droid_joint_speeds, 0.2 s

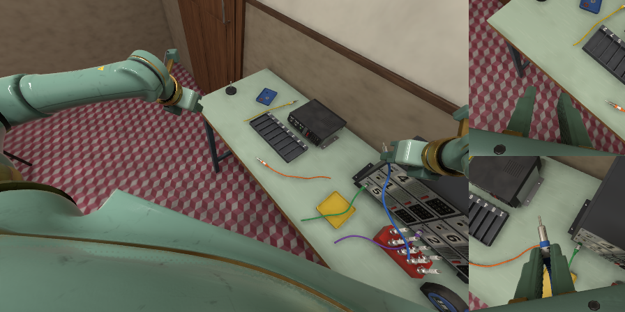R joints 51 65 -55 128 77 -92 80, 455 -275 1045, 51 6 -86, 11 -99 -1, 11. L joints 55 68 -61 130 71 -86 81, 454 276 1044, 56 -6 -83, -11 -99 0, 27. Torso joints 410. Base. Camera 107 23 1431, 49 17 -86, 33 -94 0

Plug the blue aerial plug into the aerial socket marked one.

[0.00, 0.00, 0.00, 0.00, 0.00, 0.00, 0.00, 1.00, 0.00, 0.00, 0.00, 0.00, 0.00, 0.00, 0.00, 0.75, 0.000, 0.000, 0.000, 0.00]
